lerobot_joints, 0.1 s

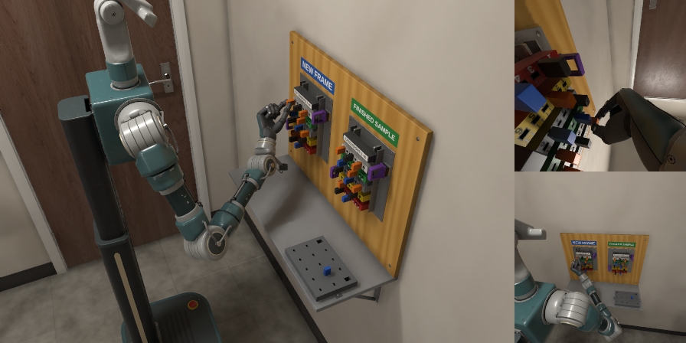R joints 15 25 -37 107 4 24 -90, 535 25 1218, 70 8 71, -13 99 1, 0, tips 17 35 124, 17 55 126, 6 45 62, -10 43 56, -22 42 51. Torso joints 837. Base. Camera 10 -1183 1974, 26 74 -62, 94 -35 -3
{"j1.pos": 14.7, "j2.pos": 24.6, "j3.pos": -36.8, "j4.pos": 107.3, "j5.pos": 3.6, "j6.pos": 24.5, "j7.pos": -90.1, "grip.pos": 0, "thumb_x.pos": 17.0, "thumb_y.pos": 35.0, "thumb_z.pos": 124.0, "index_x.pos": 17.4, "index_y.pos": 55.3, "index_z.pos": 125.6, "middle_x.pos": 6.5, "middle_y.pos": 44.7, "middle_z.pos": 62.5, "ring_x.pos": -10.3, "ring_y.pos": 43.1, "ring_z.pos": 55.9, "little_x.pos": -22.2, "little_y.pos": 42.2, "little_z.pos": 51.1, "t1.pos": 836.8, "forward.pos": 0.0, "left.pos": 0.0, "turn_left.pos": 0.0}

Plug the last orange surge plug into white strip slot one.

{"j1.pos": 14.7, "j2.pos": 24.6, "j3.pos": -36.8, "j4.pos": 107.4, "j5.pos": 3.6, "j6.pos": 24.3, "j7.pos": -90.0, "grip.pos": 0, "thumb_x.pos": 19.7, "thumb_y.pos": 52.3, "thumb_z.pos": 117.8, "index_x.pos": 18.9, "index_y.pos": 38.7, "index_z.pos": 118.7, "middle_x.pos": 6.5, "middle_y.pos": 44.7, "middle_z.pos": 62.4, "ring_x.pos": -10.6, "ring_y.pos": 42.6, "ring_z.pos": 55.5, "little_x.pos": -21.6, "little_y.pos": 41.7, "little_z.pos": 51.1, "t1.pos": 836.8, "forward.pos": 0.3, "left.pos": 0.0, "turn_left.pos": 0.0}
